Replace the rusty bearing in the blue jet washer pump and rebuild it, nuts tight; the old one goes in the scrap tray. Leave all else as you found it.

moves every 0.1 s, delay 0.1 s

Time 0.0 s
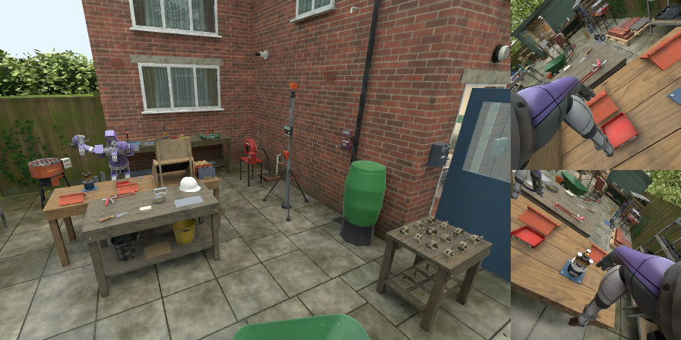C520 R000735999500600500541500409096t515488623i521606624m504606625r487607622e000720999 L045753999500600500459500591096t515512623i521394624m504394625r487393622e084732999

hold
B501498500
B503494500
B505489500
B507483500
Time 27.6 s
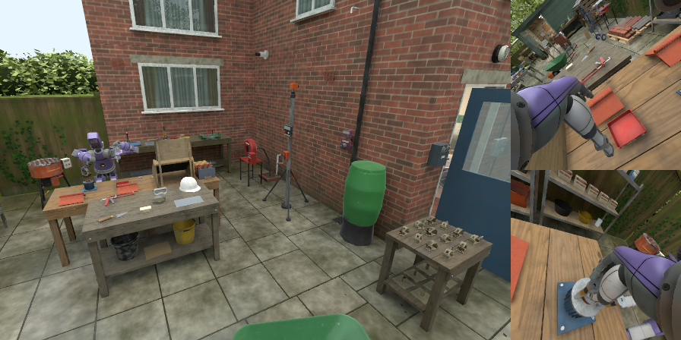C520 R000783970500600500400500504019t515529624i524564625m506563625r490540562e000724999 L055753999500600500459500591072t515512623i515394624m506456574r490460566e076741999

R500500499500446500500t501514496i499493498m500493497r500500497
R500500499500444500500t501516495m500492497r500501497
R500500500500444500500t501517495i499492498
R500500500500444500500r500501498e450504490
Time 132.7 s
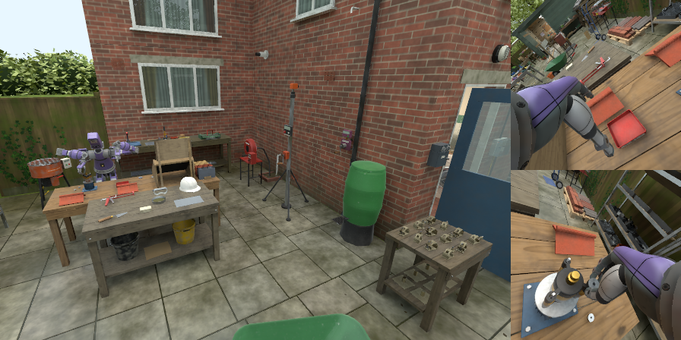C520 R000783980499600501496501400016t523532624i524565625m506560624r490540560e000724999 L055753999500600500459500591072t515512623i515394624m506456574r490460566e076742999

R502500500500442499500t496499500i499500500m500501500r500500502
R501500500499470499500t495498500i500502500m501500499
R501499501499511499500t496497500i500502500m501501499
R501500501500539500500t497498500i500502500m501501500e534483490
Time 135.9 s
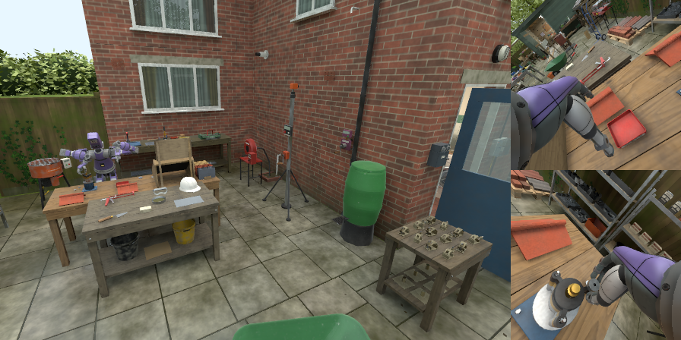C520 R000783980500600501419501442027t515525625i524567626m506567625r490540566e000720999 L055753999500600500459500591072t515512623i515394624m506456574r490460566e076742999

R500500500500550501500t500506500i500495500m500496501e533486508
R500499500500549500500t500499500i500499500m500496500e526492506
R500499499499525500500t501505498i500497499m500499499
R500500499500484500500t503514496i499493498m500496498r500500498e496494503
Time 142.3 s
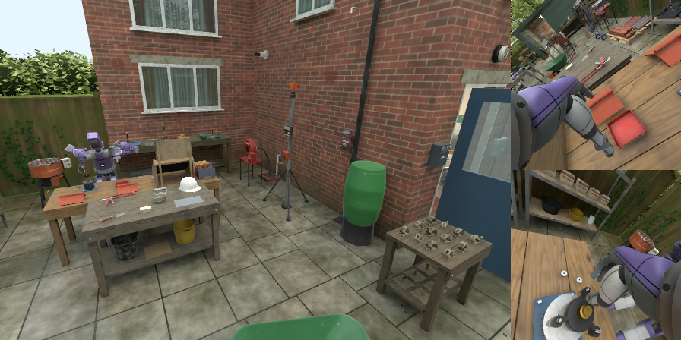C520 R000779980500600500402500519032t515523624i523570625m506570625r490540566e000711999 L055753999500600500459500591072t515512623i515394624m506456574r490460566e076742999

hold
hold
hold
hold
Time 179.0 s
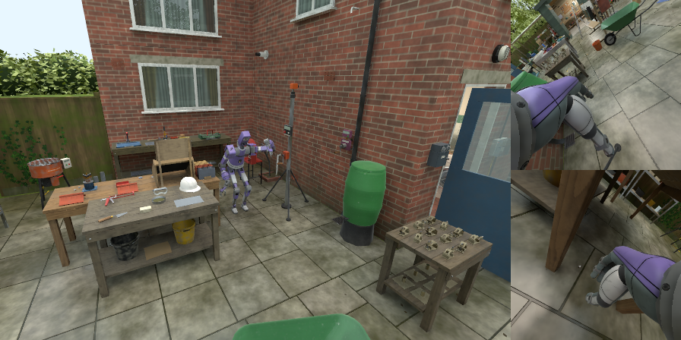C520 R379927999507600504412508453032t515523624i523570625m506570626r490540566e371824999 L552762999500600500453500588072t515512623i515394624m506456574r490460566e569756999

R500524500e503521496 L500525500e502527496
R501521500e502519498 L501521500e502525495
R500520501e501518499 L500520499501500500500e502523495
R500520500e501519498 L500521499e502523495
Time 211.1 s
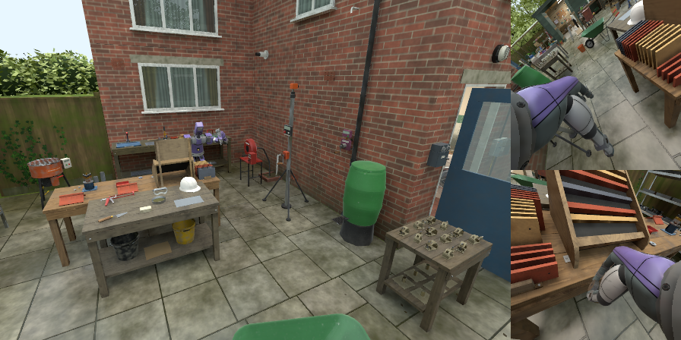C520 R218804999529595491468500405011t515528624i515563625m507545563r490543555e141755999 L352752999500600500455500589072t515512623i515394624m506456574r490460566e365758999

B499460499
B499460499
B499460499
B499460499
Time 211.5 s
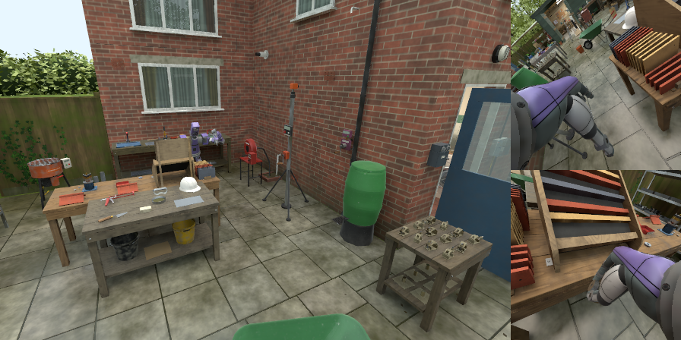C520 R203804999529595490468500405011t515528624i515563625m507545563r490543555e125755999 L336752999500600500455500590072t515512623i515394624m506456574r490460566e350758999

B499460499
B499459500
B500459500
B500458499
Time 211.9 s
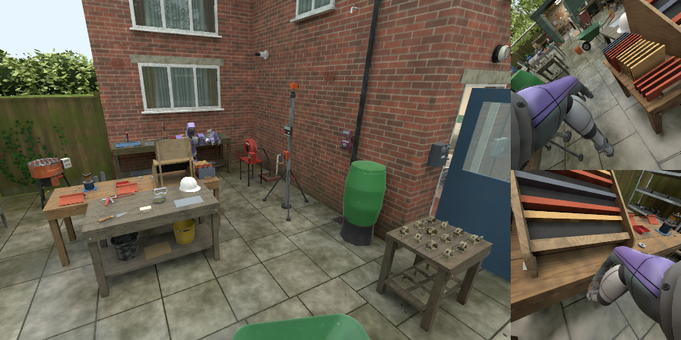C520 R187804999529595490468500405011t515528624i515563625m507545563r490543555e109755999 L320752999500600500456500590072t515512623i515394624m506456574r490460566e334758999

B499458499
B499459499
B499459499
B499458499
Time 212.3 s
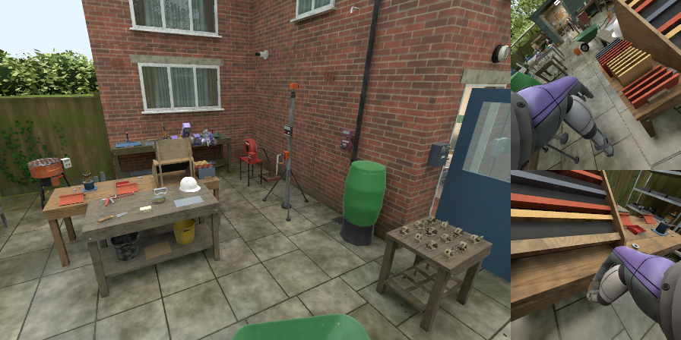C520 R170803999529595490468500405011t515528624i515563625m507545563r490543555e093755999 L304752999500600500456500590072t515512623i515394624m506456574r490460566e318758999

B499457500
B499458500
B499458499
B499458499
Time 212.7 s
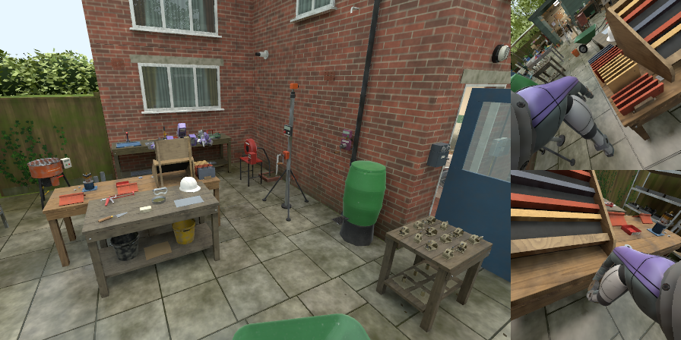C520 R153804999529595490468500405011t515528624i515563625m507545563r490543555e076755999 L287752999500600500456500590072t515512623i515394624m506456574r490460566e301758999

B499457499
B499458499
B499457499
B499458499
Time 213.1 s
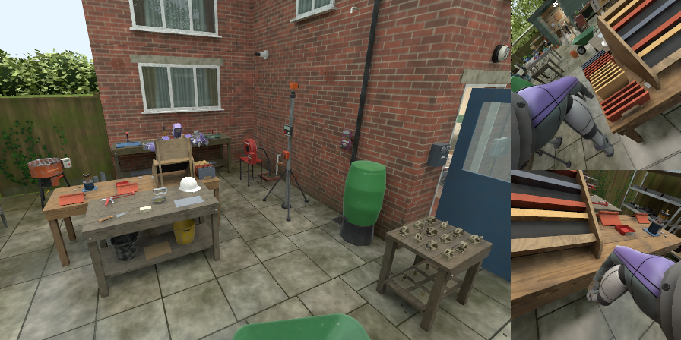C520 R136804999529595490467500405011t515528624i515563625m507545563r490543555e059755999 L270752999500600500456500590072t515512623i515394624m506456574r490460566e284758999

B499458499
B499458499
B499457500
B499458500
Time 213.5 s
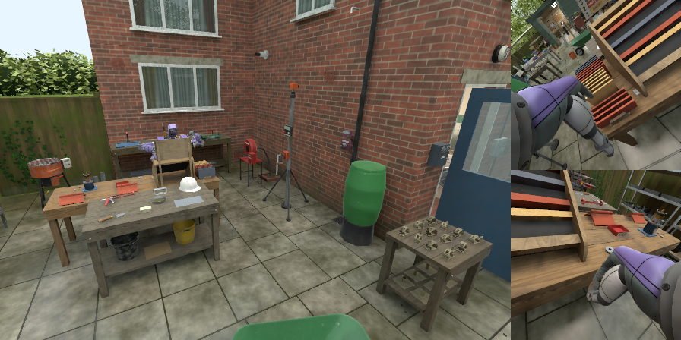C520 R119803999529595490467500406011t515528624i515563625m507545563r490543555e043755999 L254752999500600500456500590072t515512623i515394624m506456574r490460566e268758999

B499459499
B499459499
B499459499
B499459499
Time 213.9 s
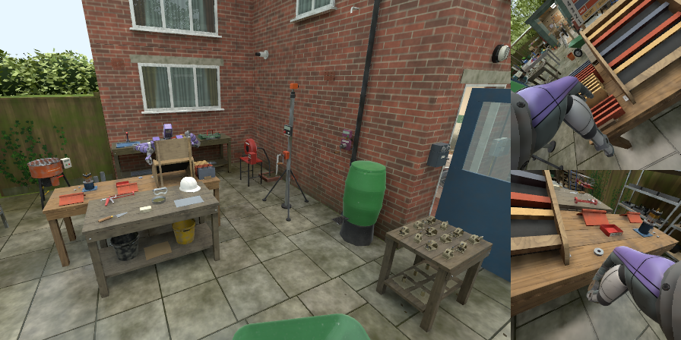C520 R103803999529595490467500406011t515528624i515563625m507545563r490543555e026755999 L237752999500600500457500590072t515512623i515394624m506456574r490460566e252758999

B499459499
B500460500
B500461500
Rt500512497 B499461499
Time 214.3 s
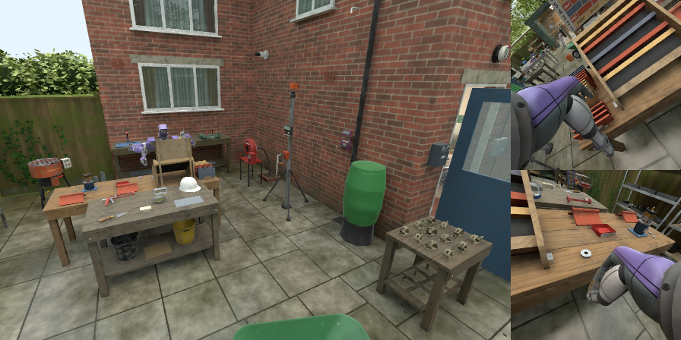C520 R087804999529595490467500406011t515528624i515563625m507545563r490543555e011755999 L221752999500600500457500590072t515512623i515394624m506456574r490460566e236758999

B499461499
B499461499
B499461499
B499462499
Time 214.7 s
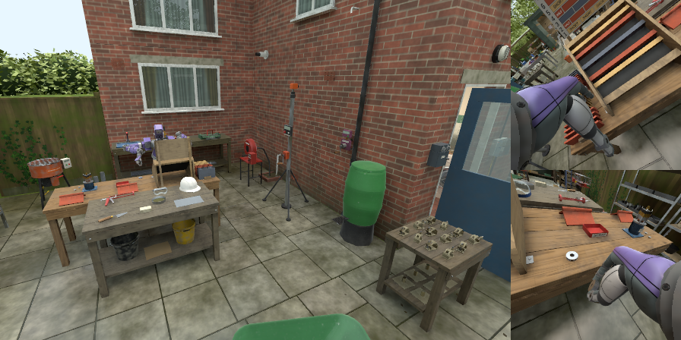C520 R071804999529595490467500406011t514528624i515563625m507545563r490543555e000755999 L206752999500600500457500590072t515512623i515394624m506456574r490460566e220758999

B499464500
B499464500
B499464499
B500465499
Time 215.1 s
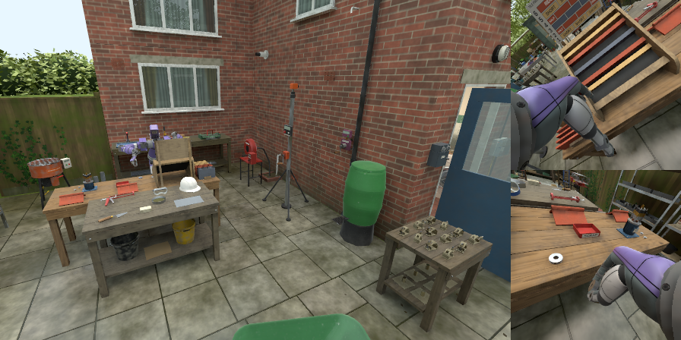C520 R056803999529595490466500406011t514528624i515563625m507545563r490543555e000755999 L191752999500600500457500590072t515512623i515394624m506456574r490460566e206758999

B500465499
B499466500
B499467500
B499466500
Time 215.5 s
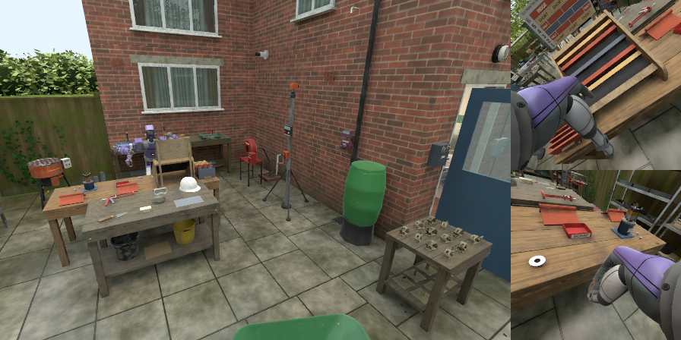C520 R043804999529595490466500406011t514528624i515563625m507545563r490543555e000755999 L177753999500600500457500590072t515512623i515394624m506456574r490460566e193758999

B499468499
B499469499
B500469499
B500470500
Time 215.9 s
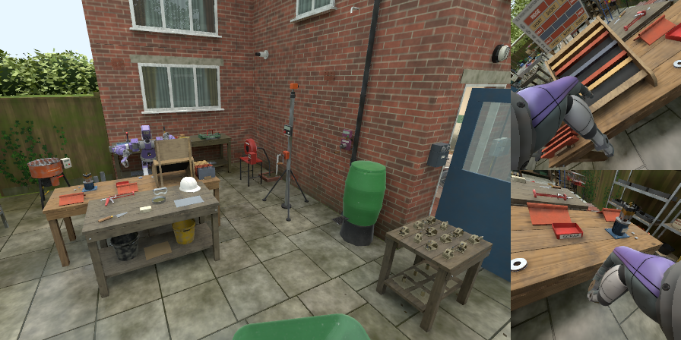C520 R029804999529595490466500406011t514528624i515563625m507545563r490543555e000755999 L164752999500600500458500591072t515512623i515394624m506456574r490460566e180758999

B499470500
B499471499
Rt503511497 B499472499
B499473499
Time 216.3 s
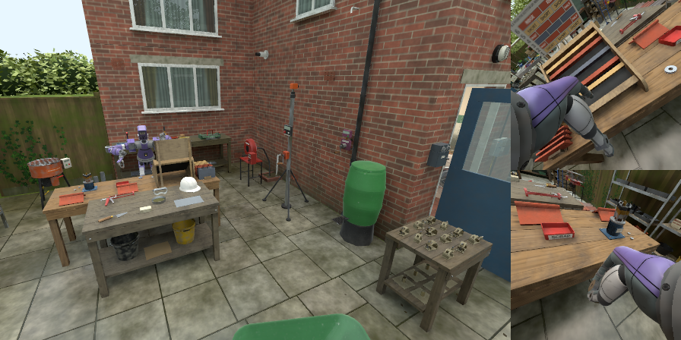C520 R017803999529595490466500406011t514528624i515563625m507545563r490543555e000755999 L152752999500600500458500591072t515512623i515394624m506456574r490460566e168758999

B500474500
B500474500
Rt500511497 B500475500
B499476499
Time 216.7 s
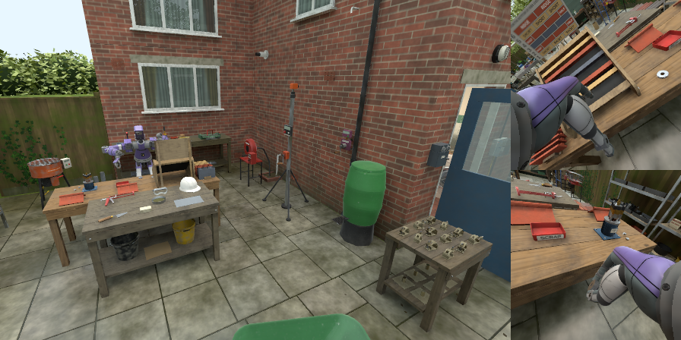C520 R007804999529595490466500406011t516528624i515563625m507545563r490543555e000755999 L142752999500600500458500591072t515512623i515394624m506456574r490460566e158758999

B499477499
B499478500
B500479500
B500480500
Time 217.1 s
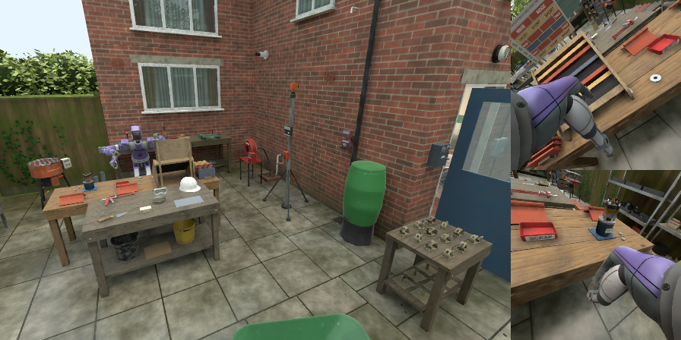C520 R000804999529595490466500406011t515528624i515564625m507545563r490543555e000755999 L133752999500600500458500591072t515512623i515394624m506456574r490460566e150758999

B500480499
B499481499
B499483500
B500484500
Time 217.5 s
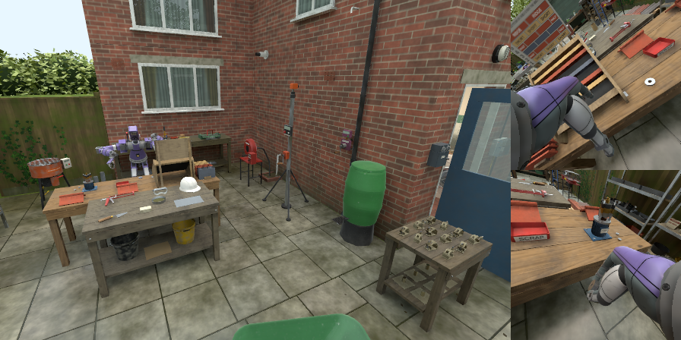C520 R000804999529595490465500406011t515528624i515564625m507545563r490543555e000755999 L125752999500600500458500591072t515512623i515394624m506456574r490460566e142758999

B500484500
B500485500
B500486500
B500487499
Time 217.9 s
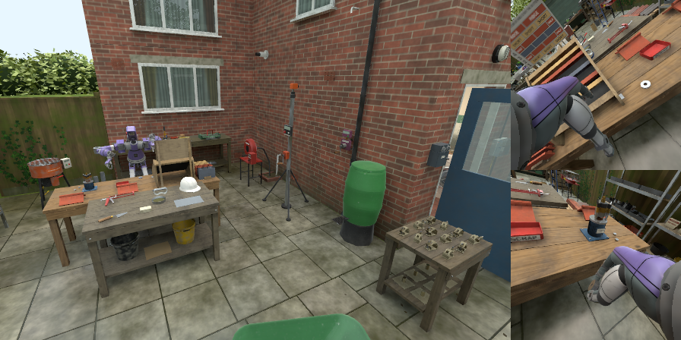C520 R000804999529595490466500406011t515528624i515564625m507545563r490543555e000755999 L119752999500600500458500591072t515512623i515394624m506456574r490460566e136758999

B499489499
B499490500
B500490500
B500491500
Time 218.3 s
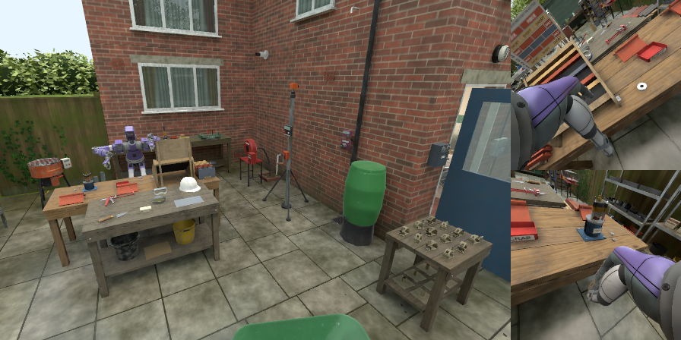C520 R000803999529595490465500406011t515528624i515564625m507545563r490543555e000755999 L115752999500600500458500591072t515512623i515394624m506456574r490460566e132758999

B500493500
B500494500
B500494500
B500495500
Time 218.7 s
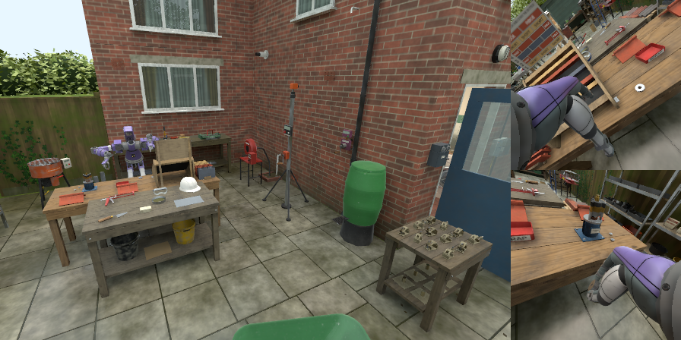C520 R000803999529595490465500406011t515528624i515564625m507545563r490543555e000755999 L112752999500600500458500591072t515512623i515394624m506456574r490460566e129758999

B500497500
B500498500
hold
B500499500
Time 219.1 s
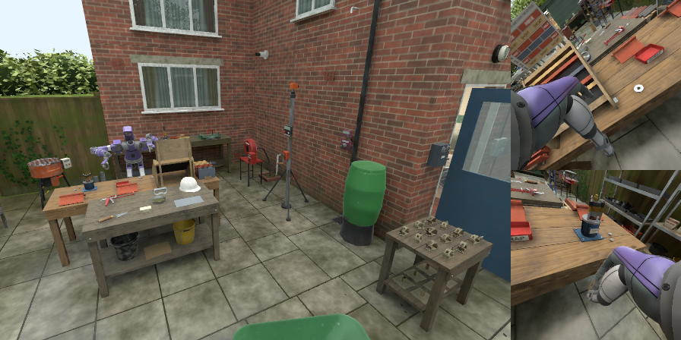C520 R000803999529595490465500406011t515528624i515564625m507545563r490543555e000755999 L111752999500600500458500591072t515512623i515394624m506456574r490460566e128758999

B502497500
B505494500
B509491500
B512487500
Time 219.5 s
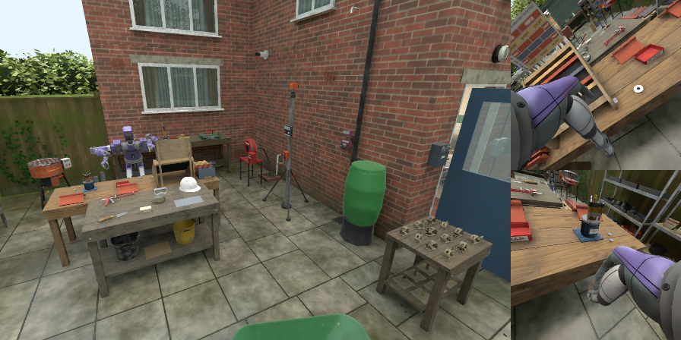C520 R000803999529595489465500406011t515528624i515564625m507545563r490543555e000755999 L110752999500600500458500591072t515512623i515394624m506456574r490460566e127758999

B515483500
B518480500
B521477500
B523475500
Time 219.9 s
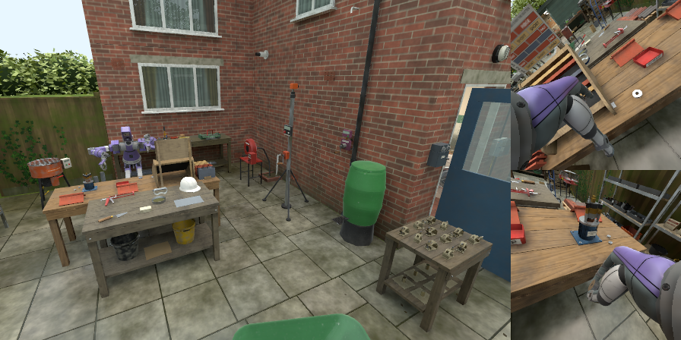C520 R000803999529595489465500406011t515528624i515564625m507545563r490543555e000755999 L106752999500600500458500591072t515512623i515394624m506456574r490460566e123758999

B525472500
B527470500
B530468500
B531467500
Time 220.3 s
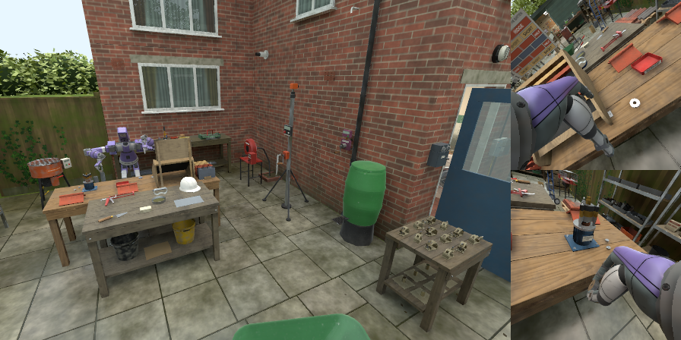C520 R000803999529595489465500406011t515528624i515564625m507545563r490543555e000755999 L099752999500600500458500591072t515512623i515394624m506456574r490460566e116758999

B533465500
B535462500
Rt500511498i502489497 B535461500
B536460500
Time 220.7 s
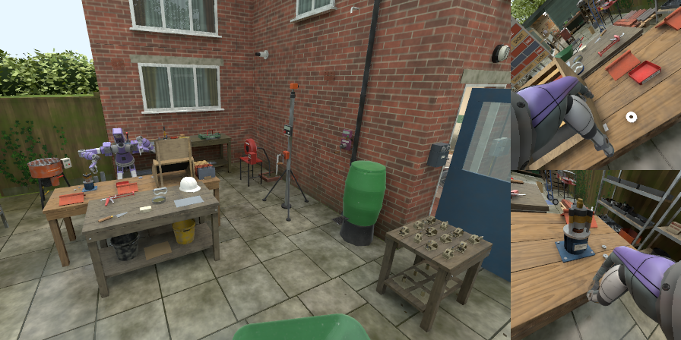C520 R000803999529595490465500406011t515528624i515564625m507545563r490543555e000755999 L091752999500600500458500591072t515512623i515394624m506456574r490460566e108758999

R500500500 B536461500
B536461500
B536461500
B536461500
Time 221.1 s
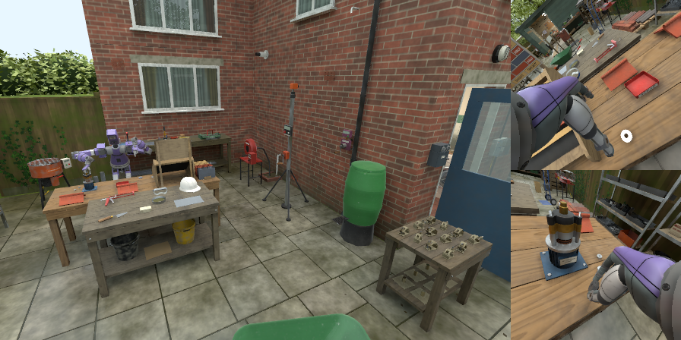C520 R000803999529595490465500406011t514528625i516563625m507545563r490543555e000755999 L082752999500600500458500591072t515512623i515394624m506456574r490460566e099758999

B534462500
B534462500
B532465500
B532466500
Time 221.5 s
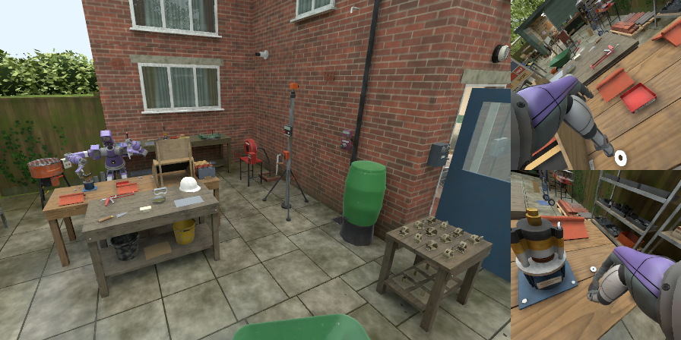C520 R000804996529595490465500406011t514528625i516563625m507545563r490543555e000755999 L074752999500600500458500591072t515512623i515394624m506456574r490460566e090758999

B530468500
B527470500
B525473500
B522476500
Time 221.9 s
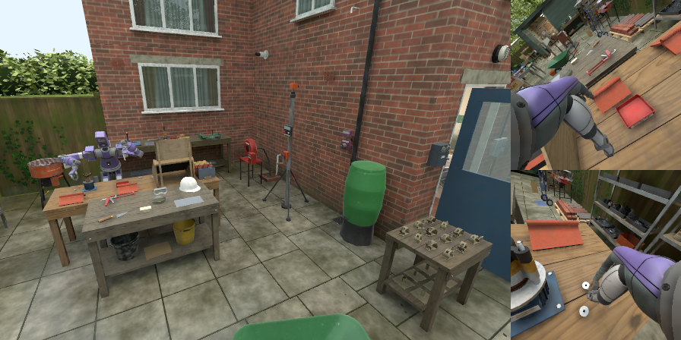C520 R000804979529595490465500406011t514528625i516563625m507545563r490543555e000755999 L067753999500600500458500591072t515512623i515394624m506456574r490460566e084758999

B520478500
B517481500
B515484500
Rt502512497 B511488500
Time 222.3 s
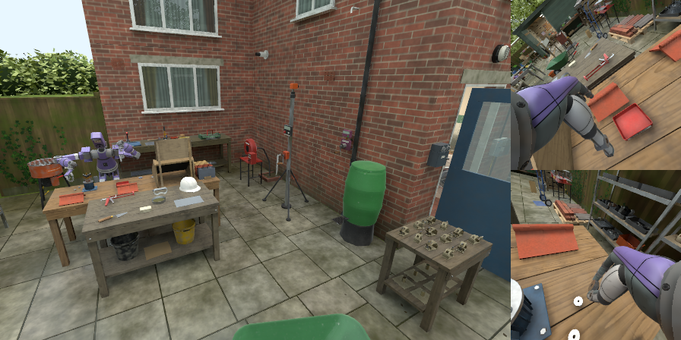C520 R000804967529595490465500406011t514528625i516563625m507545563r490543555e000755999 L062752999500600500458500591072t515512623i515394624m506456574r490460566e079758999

B508491500
B505495500
hold
hold
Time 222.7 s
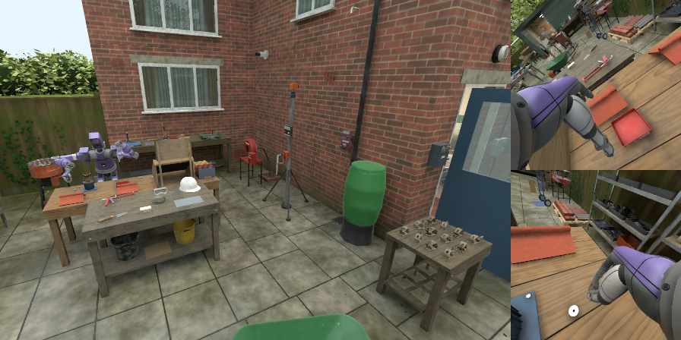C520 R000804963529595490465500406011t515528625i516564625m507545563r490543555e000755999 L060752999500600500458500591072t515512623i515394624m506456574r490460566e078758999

hold
hold
hold
hold
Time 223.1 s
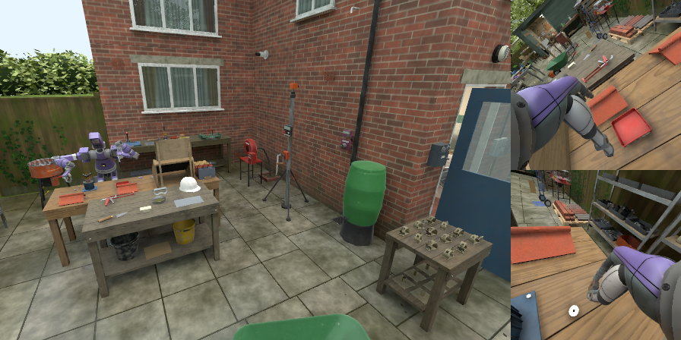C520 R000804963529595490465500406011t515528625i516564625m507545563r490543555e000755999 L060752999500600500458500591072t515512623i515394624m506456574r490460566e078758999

hold
R503506498498500495500
R507513495496501490500
R508518493495502486500
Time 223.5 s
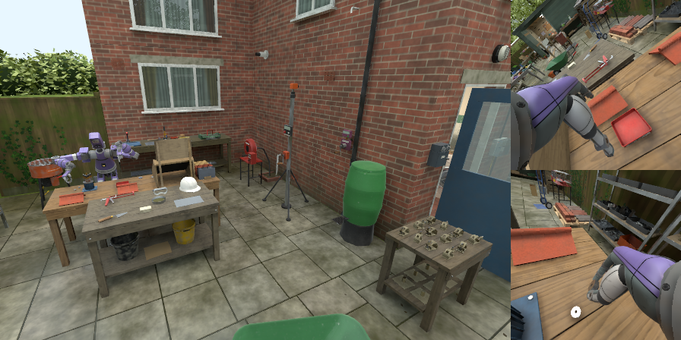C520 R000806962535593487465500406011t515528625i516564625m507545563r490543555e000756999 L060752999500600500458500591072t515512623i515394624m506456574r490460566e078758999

R509519492494502485500
R510520493494502484500
R510520493494502484500
R510520493493501485500
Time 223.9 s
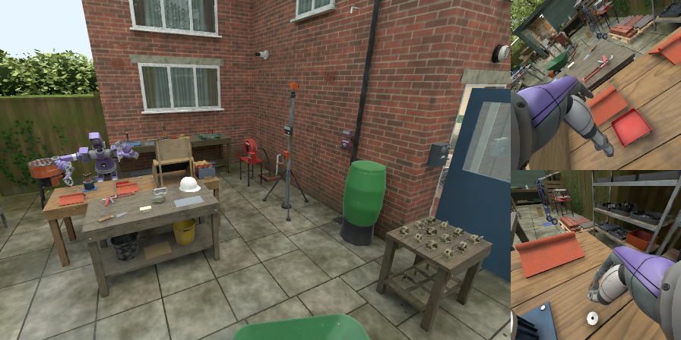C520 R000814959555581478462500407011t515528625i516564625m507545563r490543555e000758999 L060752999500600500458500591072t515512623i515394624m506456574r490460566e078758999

R510521493493501485500
R511521493493502484500
R511521493494502485500
R509522494495501487500
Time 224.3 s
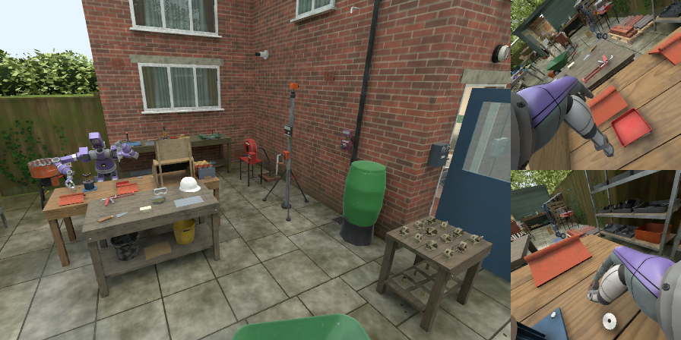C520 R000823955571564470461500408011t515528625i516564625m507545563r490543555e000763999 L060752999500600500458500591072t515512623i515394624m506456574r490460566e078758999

R507521495496501490500t503512497
R504519498
R501516499499501498500
R500513500
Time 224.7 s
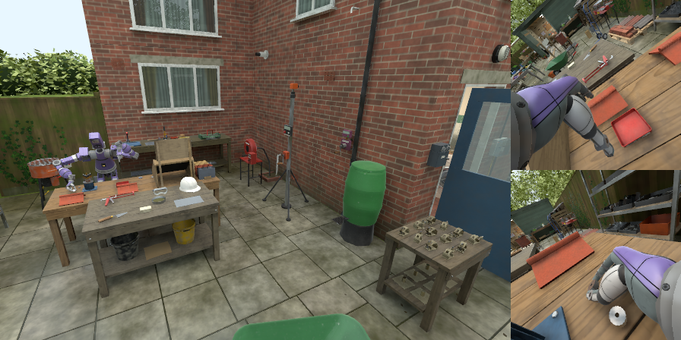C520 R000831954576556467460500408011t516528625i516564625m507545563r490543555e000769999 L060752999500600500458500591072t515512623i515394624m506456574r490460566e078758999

R500509500
R499504500
hold
hold
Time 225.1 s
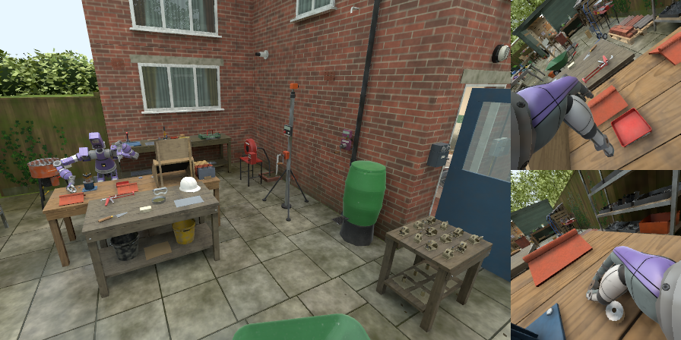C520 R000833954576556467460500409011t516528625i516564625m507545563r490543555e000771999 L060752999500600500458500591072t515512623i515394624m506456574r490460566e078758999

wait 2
Rt500506499i500495499
R501500499500499500500t499500500i500499500
Rt500499500i500501500
Rt500498500i500501500
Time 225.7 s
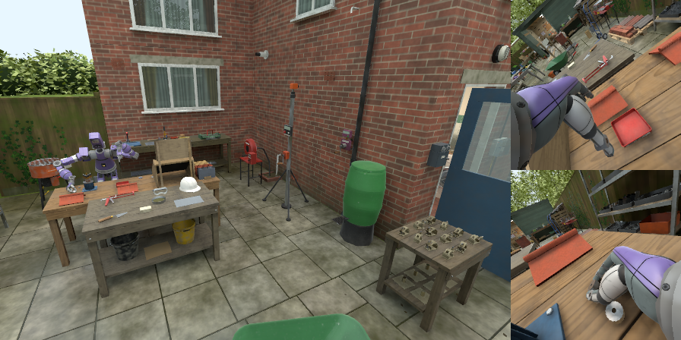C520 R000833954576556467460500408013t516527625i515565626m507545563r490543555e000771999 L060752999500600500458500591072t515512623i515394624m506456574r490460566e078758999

Rt500498500i500502500
R500498500500500501500t500497500i500503500
R500491500501500503500t500493500i500508500m500499504r500498504e497498503
R500482500502500505500t500492500i500509500m500498507r500497506
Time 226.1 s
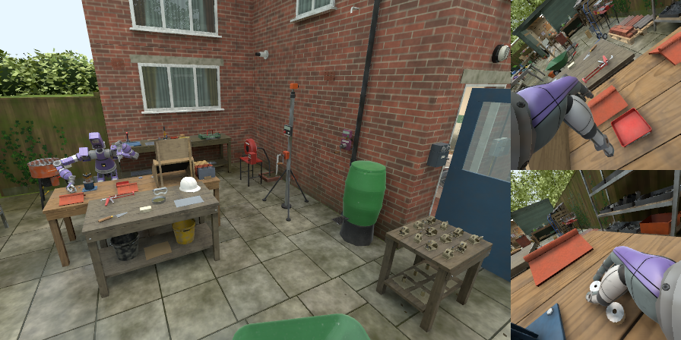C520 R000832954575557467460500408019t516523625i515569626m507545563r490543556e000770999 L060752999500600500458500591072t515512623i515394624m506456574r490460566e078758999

R500476500503500508500m500498507r500497507
R501472500504501510500t500501500i500500499m499500506r500499506
R503469501506503512500t500497500i500503500m499500505r500500504
R504467502507504514500t500492500i500509500r500500503
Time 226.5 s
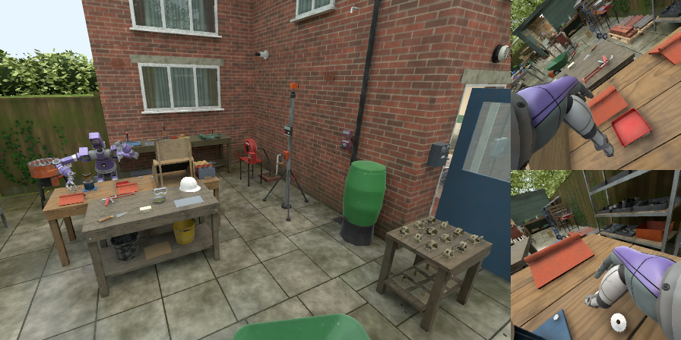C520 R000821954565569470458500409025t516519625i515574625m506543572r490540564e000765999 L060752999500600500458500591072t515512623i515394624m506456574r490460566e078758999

R504466503507505515500t500486499i500514500m500500502
R504466503508506515500
R504467503509506515500
R505466502509506515500i500502500e523494476
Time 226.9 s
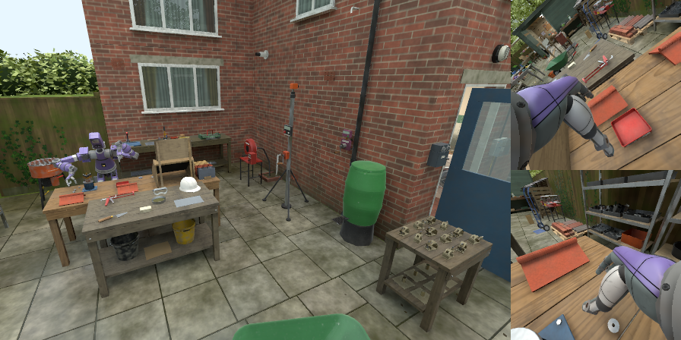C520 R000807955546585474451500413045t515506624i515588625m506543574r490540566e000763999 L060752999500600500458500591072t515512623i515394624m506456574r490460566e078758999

R505466502509506515500e527492474
R504467501509506515500e530491474
R504467501510506515500e532491475
R504467501510506514500e535486476
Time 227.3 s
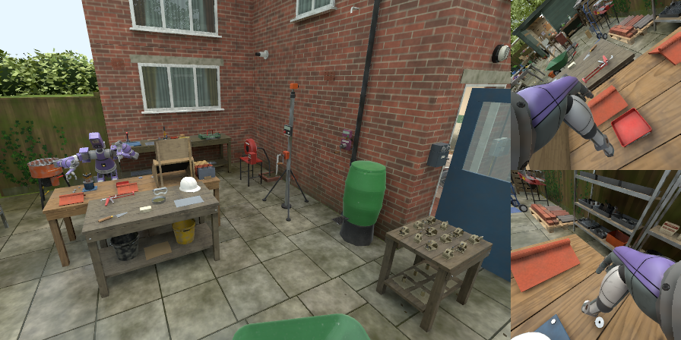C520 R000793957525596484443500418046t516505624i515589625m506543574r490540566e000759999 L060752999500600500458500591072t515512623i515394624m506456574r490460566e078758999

R504468501510506514500e534478479
R504468501510506514500e531466483
R504471501509506512500e525457489
R502477501507505509500e520458495 Le500500500
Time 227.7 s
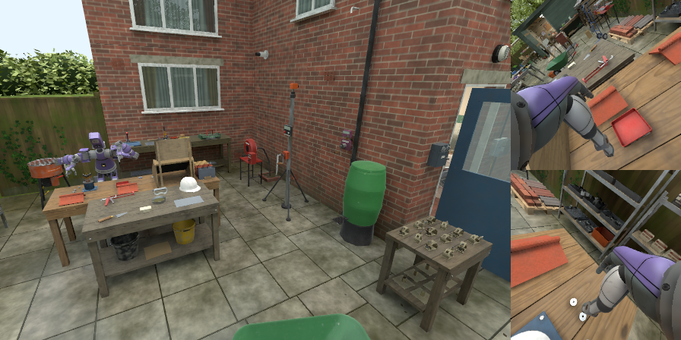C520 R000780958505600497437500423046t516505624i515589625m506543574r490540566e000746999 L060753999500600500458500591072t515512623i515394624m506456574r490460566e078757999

R501487500504503505500e511474499
R500496499
hold
R500500500
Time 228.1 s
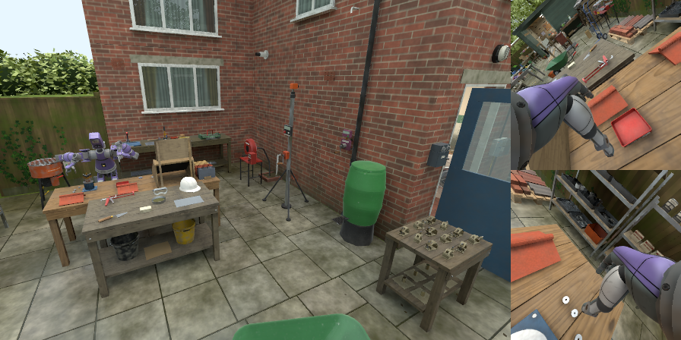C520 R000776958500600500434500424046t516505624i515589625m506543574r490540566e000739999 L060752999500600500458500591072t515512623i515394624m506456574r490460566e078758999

hold
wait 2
Rt499498501i501503501m500500505
Rt499493501i503508501m499503522
Rt500487500i506511500m499525542
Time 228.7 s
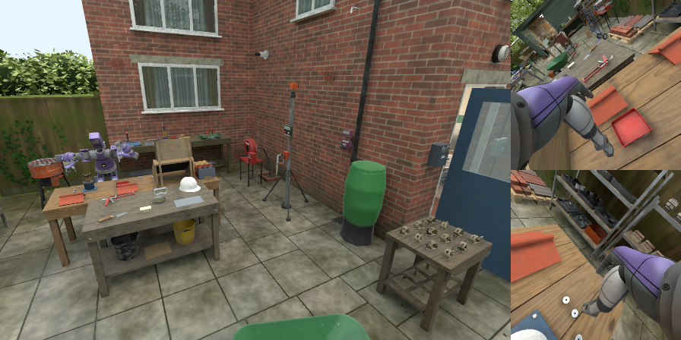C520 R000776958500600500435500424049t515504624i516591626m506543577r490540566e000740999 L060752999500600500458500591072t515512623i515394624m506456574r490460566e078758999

Rt500486498i507512498m500549543
Ri505509498m501557527
Rt500495499m501537508
Rm501519501
